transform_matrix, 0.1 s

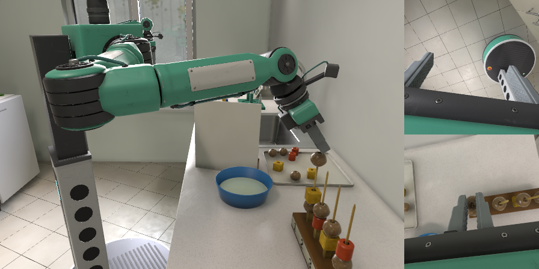R 312 -742 1159, 46 -33 -82, -58 -81 0, 13. L 442 514 1217, 0 0 -100, 0 -100 0, 110. Base. Camera -229 -1082 1409, 51 78 -36, 84 -55 -1
right matrix: 0.669 -0.581 0.464 0.312 -0.475 -0.814 -0.334 -0.742 0.572 0.003 -0.821 1.159; gripper: 0.013
left matrix: 1.000 0.000 -0.002 0.442 0.000 -1.000 -0.001 0.514 -0.002 0.001 -1.000 1.217; gripper: 0.110
base: 0.000 0.000 0.000

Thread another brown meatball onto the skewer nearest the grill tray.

right matrix: 0.668 -0.582 0.465 0.311 -0.476 -0.813 -0.334 -0.742 0.572 0.002 -0.820 1.152
left matrix: 1.000 0.000 -0.001 0.442 0.000 -1.000 -0.001 0.514 -0.001 0.001 -1.000 1.217
